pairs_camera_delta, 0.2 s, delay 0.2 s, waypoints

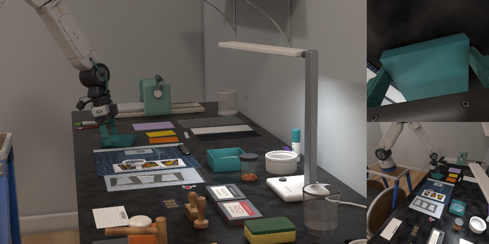R -247 56 2098, 23 95 19, 12 -22 97, 104. Camera 519, -3 -98 -22

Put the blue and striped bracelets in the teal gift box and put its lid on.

position x=+19 y=-47 z=-21 rotation rx=-0.3 ry=+0.0 rz=-0.1 grip=-1
